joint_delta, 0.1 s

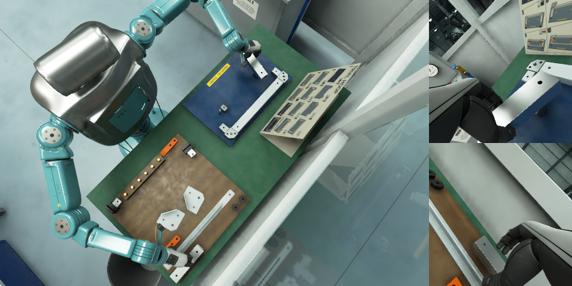R joints 74 49 -61 74 61 -59 18, 649 -361 106, 0 0 -100, 100 8 0, 53, tips 15 13 125, 21 81 125, 4 80 126. L joints 73 89 -74 116 48 -87 99, 417 533 116, 0 0 -100, -38 -93 0, 34, tips 15 -22 124, 20 -71 125, 4 -72 125. Torso joints 283. Base. Camera 648 -120 1201, -13 19 -97, 83 56 0

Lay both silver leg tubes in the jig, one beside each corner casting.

R499501501500501502499501t500500500i500501500m500499500 L501499501501500497500485t502474492i500518495m500510497 B501501509
